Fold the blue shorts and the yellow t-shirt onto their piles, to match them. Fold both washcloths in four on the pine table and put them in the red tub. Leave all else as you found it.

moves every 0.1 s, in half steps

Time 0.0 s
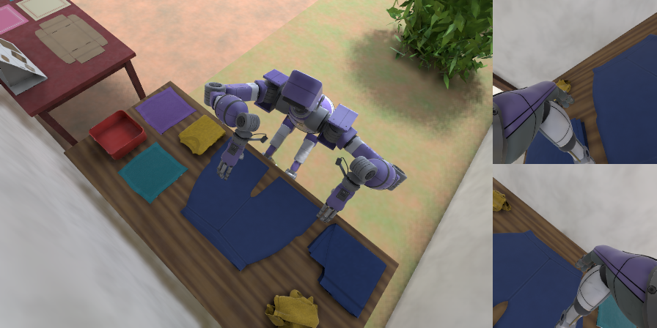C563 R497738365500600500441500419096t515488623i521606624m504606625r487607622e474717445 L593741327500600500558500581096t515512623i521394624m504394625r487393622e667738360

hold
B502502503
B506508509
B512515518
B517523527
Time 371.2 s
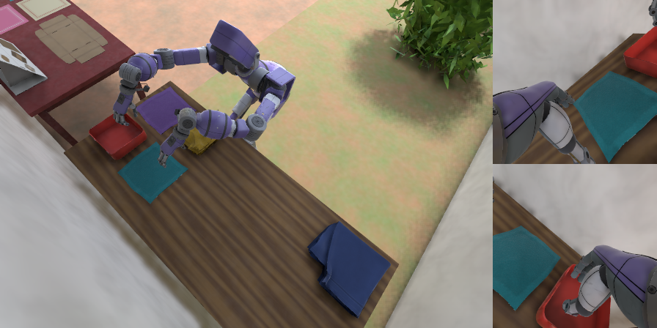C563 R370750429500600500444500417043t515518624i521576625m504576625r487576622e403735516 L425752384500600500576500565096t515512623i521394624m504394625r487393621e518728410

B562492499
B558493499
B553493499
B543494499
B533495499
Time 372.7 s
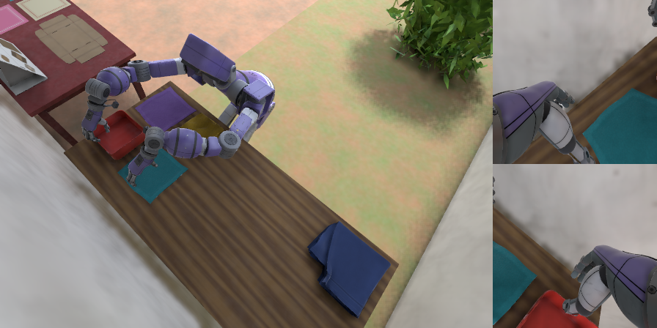C563 R346751406500600500444500417041t515519624i521575625m504575625r487576622e376735493 L400753362500600500576500564096t515508624i521396625m504395625r488395621e490728386

R519520456500502500500t501512498i500494499m500497499 L492526477500496500500t500484501i500511501m500512500r500512500
R523524450t500501500i500499500m500499500 L491530472500496500500t500487500i500513500m500512500r500512500
R523530450500502500500t501508499i500495500m500497500 L491534472500496500500t500487500i500511500m500512500r500512500
R522532452500502500500t500496501i500500501m500499501 L491536474t500486500i500511500m500512500r500512500
R519534456500502500500t500502500i500498500m500499500 L492536477499496502500t500486500i500512500m500512500r500512500
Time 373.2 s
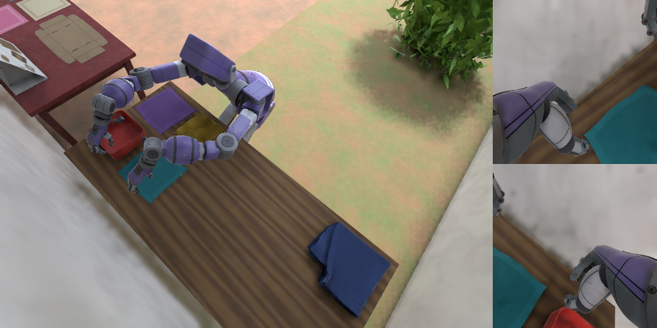C563 R352758393500600500442500418031t516526624i521571625m504573625r487573622e381737482 L398762355500600500574499567057t515486624i521415626m504414625r488415621e487732387

R516536459500502500500t499495501i500502500m500499500 L494538477499496502500t500494500i500512500m500512500r500512500
R515538465 L496538480500496500500t500497500i500511500m500512500r500511500
R513540469500502500500 L494540484500496500500t500498500i500505500m500505500r500505500
R507540475500504500500 L494538486i500504500m500505500r500504500
R506542481 L495540488500496500500t500497500m500502500
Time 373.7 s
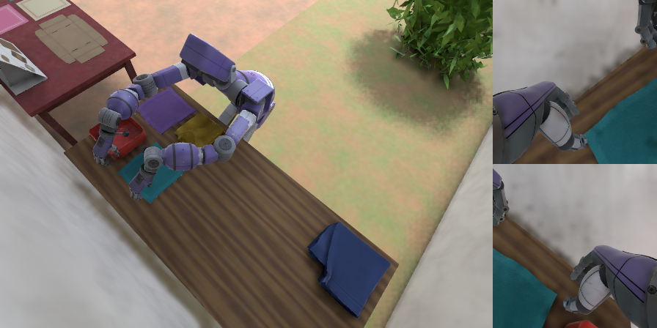C563 R355769385500600501440501420035t515522624i521572625m504572625r487573622e385741475 L396773350500600500572500570038t515480624i521427626m504427625r488426621e485738387

R503544484 L495540490t500496499i500504499
R503546484 L494544492t500499500i500501500
R502554486499502502500e504520495 L497546491e501516498
R501556488 L498546491
R501556490 L498546493499498502500
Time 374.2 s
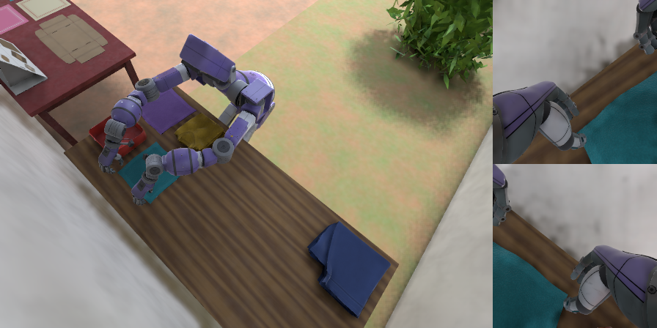C563 R356783381500600500440500420035t515522624i521572625m504572625r487573622e386746473 L395785348500600500571500570035t515479624i521428625m504428625r488428621e484743387

R500558492 L497548495
R501548496500502500500 L499538498
R501534498 L500524500
R500516500 L500512500
hold
